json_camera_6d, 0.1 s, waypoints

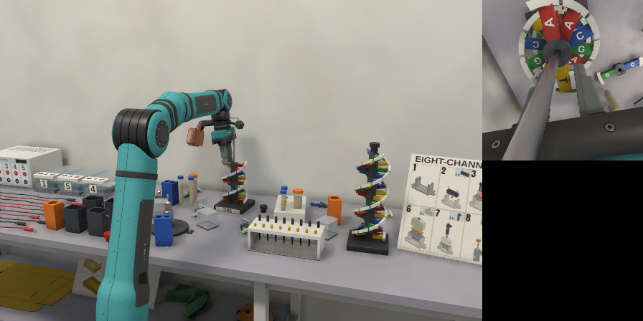R -50 0 1631, 15 97 18, -42 22 -88, 26. Base. Camera 590, -1 -97 -25
{"arm": {"position": [-0.050, 0.000, 1.631], "rotation": [0.893, -0.053, -0.446, -0.425, 0.224, -0.877], "gripper": 0.026}, "base": [0.000, 0.000, 0.000]}

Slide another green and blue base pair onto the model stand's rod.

{"arm": {"position": [-0.056, -0.022, 1.628], "rotation": [0.890, -0.054, -0.453, -0.431, 0.231, -0.872], "gripper": 0.031}, "base": [0.000, 0.000, 0.000]}
